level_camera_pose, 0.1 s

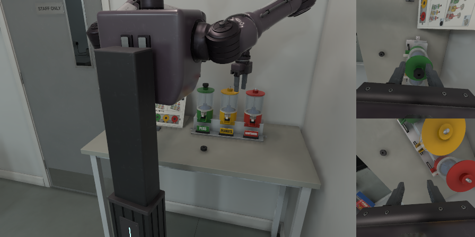R 290 332 1133, 0 100 0, 71 0 70, 51. L 98 309 1291, -1 100 0, 30 0 95, 45. Base. Camera 1491, -1 39 92, 100 2 0
R572583533500600500571500570051 L524577573499600500530500595045 B500500500

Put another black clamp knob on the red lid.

R565593530499600501556500583051 L521576573499600500494500600045
